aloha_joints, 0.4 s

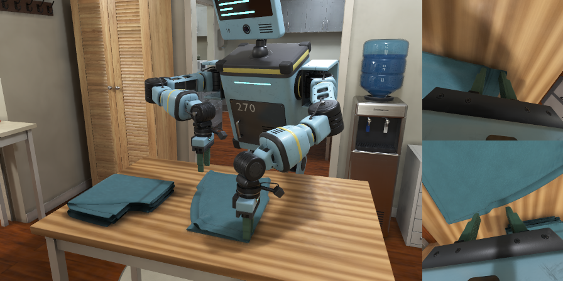R joints 108 20 -99 103 85 -81 -23, 434 -45 110, 0 0 -100, 96 27 -1, 57. L joints 100 26 -102 56 -89 71 -43, 617 252 19, 0 0 -100, 96 28 0, 29. Torso joints 454. Base. Camera 1382 670 551, -78 -56 -28, -58 81 -1
[1.750, 0.461, -1.787, 0.983, -1.548, 1.234, -0.749, 0.26, 1.881, 0.357, -1.729, 1.795, 1.486, -1.416, -0.398, 0.52, 0.454, 0.000, 0.000, 0.000]

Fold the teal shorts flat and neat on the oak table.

[1.737, 0.455, -1.788, 0.967, -1.550, 1.226, -0.758, 0.26, 1.883, 0.355, -1.727, 1.792, 1.488, -1.418, -0.399, 0.52, 0.454, 0.000, 0.000, 0.000]
